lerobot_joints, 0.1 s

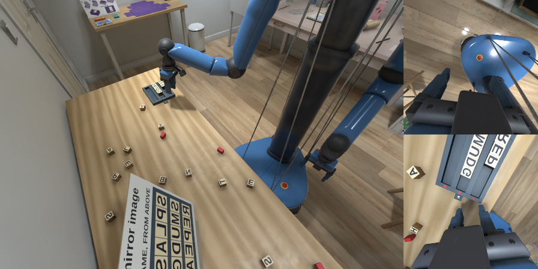R joints 55 9 104 0 -107 16, 322 -561 854, 6 -9 -99, -94 -33 -2, 38. L joints -5 -40 100 0 -60 0, 134 211 625, 0 0 -100, -8 -100 0, 94. Torso joints 676. Base. Camera 777 141 1448, -43 -47 -77, -68 73 -6
{"right_j1.pos": 54.7, "right_j2.pos": 8.5, "right_j3.pos": 104.4, "right_j4.pos": -0.4, "right_j5.pos": -106.6, "right_j6.pos": 16.0, "right_grip.pos": 40, "left_j1.pos": -5.1, "left_j2.pos": -39.7, "left_j3.pos": 100.1, "left_j4.pos": -0.1, "left_j5.pos": -60.5, "left_j6.pos": 0.4, "left_grip.pos": 100, "t1.pos": 676.1, "forward.pos": 0.0, "left.pos": 0.0, "turn_left.pos": 0.0}

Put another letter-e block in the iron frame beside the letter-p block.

{"right_j1.pos": 47.8, "right_j2.pos": 1.6, "right_j3.pos": 112.5, "right_j4.pos": -0.3, "right_j5.pos": -106.2, "right_j6.pos": 4.9, "right_grip.pos": 40, "left_j1.pos": -5.1, "left_j2.pos": -39.7, "left_j3.pos": 100.1, "left_j4.pos": -0.1, "left_j5.pos": -60.5, "left_j6.pos": 0.4, "left_grip.pos": 100, "t1.pos": 676.2, "forward.pos": 0.0, "left.pos": -0.1, "turn_left.pos": 0.0}
